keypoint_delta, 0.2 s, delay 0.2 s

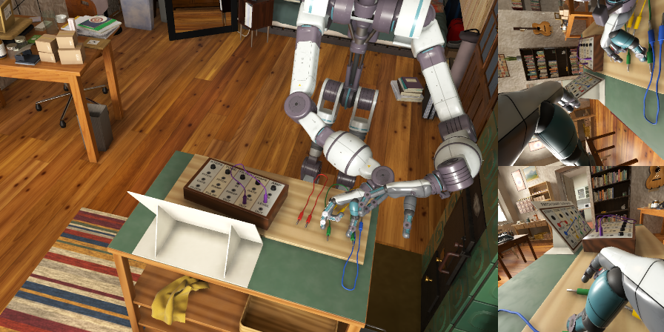R 371 1206 1057, -25 73 -64, -96 -11 25, 49, tips 21 11 153, 22 105 155, 9 54 92. L 455 983 895, -50 52 -69, 81 0 -59, 119, tips 21 14 152, 30 -130 154, 6 -130 154. Base. Camera 2044, 3 66 75, 100 -4 0

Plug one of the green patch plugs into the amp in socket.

R504500499505502501496502503t500499500m500500500 L500501500500499500500499500t500500500i500500500m500500500 B500500500
